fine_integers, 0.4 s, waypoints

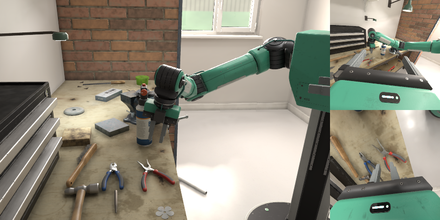R 714 -382 141, 8 -17 -98, -49 85 -19, 26. L 568 33 374, 4 -100 -7, -100 -3 -4, 110. Camera 1328 167 557, -72 -60 -36, -65 76 2
71435,-38167,14148,-8043,29867,-2951,2644,56781,3311,37374,12726,-12703,12258,11000

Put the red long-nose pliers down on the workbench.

71155,-38072,14818,-7975,29727,-3031,2644,56819,3295,37348,12723,-12701,12264,11000
